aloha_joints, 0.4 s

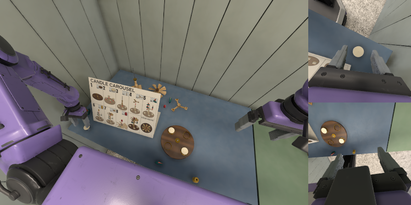R joints 151 74 56 134 -21 -121 98, 337 -258 354, 0 0 -100, 0 -100 0, 94. L joints 142 39 -34 110 -16 -43 -4, 251 517 71, -34 -6 -94, -17 99 0, 63. Torso joints 825. Base. Head 17 56. Camera 118 20 709, 54 16 -83, 29 -96 0
[2.480, 0.676, -0.598, 1.920, -0.286, -0.750, -0.062, 0.67, 2.637, 1.296, 0.971, 2.334, -0.359, -2.116, 1.713, 1.00, 0.825, 0.000, 0.000, 0.000, 0.296, 0.977]

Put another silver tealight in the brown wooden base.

[2.338, 0.731, -0.520, 1.857, -0.317, -0.681, -0.059, 0.67, 2.637, 1.295, 0.971, 2.334, -0.358, -2.116, 1.714, 1.00, 0.825, 0.000, 0.000, 0.000, 0.297, 0.977]
